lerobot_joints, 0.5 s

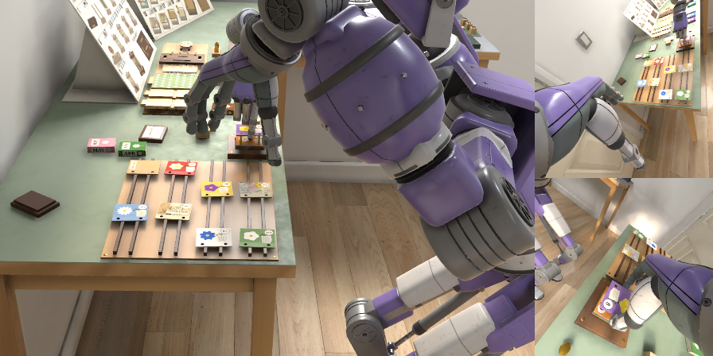R joints 86 81 -53 112 119 -74 -66, 402 -271 49, 0 2 -100, -2 100 2, 34, tips 15 13 125, 15 81 126, 6 43 70, -10 41 62. L joints 139 77 -58 97 116 -100 -15, 421 340 323, 0 -1 -100, -67 75 0, 96, tips 15 12 123, 21 -106 124, 4 -106 125, -13 -107 122. Torso joints 306. Base. Camera 417 1060 676, -4 -87 -49, -100 2 4
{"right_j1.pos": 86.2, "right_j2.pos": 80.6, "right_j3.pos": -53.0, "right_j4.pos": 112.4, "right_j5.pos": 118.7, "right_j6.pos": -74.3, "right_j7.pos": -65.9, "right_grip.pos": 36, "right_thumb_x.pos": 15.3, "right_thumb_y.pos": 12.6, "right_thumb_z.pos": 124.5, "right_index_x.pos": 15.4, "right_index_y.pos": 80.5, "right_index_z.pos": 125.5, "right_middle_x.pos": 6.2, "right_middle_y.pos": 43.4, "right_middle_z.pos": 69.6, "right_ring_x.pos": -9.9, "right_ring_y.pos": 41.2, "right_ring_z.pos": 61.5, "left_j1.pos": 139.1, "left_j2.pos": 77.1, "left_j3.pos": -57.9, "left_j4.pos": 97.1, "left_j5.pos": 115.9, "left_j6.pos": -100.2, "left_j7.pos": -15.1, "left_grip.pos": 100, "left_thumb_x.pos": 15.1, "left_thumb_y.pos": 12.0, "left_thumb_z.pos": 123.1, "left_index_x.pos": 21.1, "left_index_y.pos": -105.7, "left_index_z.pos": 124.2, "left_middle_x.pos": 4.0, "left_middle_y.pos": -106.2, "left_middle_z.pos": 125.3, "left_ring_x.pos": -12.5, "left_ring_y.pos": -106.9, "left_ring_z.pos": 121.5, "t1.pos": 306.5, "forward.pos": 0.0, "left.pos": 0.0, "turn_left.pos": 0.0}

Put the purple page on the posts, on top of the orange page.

{"right_j1.pos": 85.1, "right_j2.pos": 80.5, "right_j3.pos": -53.5, "right_j4.pos": 112.1, "right_j5.pos": 118.1, "right_j6.pos": -73.2, "right_j7.pos": -66.8, "right_grip.pos": 20, "right_thumb_x.pos": 15.3, "right_thumb_y.pos": 17.5, "right_thumb_z.pos": 124.6, "right_index_x.pos": 15.0, "right_index_y.pos": 75.3, "right_index_z.pos": 124.6, "right_middle_x.pos": 6.2, "right_middle_y.pos": 43.5, "right_middle_z.pos": 67.6, "right_ring_x.pos": -9.9, "right_ring_y.pos": 41.3, "right_ring_z.pos": 61.3, "left_j1.pos": 139.1, "left_j2.pos": 77.1, "left_j3.pos": -57.9, "left_j4.pos": 97.1, "left_j5.pos": 115.9, "left_j6.pos": -100.2, "left_j7.pos": -15.1, "left_grip.pos": 100, "left_thumb_x.pos": 15.1, "left_thumb_y.pos": 12.0, "left_thumb_z.pos": 123.1, "left_index_x.pos": 21.1, "left_index_y.pos": -105.7, "left_index_z.pos": 124.2, "left_middle_x.pos": 4.0, "left_middle_y.pos": -106.2, "left_middle_z.pos": 125.3, "left_ring_x.pos": -12.5, "left_ring_y.pos": -106.9, "left_ring_z.pos": 121.5, "t1.pos": 306.5, "forward.pos": 0.0, "left.pos": -0.1, "turn_left.pos": 0.0}
